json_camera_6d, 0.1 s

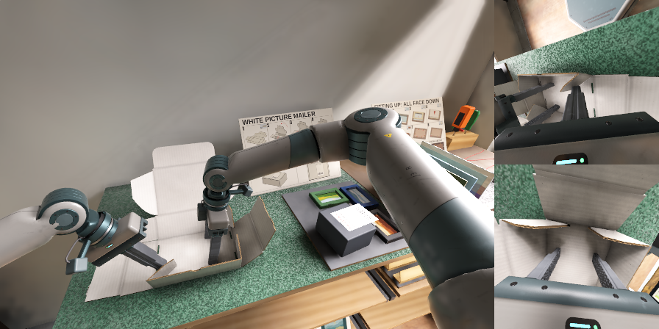R -107 243 662, -16 86 49, 26 51 -82, 81. L -220 256 576, 47 66 59, -84 54 7, 0. Base. Camera 574, 0 -85 -53
{"right": {"position": [-0.107, 0.243, 0.662], "rotation": [0.951, 0.000, 0.308, 0.264, 0.513, -0.816], "gripper": 0.081}, "left": {"position": [-0.220, 0.256, 0.576], "rotation": [0.270, 0.531, -0.803, -0.840, 0.537, 0.073], "gripper": 0.000}, "base": [0.000, 0.000, 0.000]}

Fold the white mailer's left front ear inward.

{"right": {"position": [-0.107, 0.252, 0.668], "rotation": [0.951, 0.004, 0.308, 0.262, 0.512, -0.818], "gripper": 0.081}, "left": {"position": [-0.196, 0.272, 0.571], "rotation": [0.261, 0.515, -0.816, -0.838, 0.541, 0.074], "gripper": 0.000}, "base": [0.000, 0.000, -0.001]}
